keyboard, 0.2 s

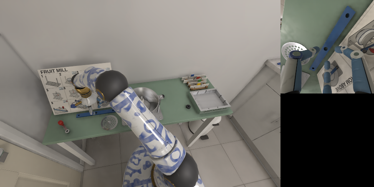R -299 681 440, 0 100 -1, -18 1 98, 48, tips 0 -32 146, 28 16 147, -28 16 147. Base. Head -11 50. Camera 1549, 0 77 64, 100 0 0

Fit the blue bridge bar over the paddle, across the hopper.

> d1 f3
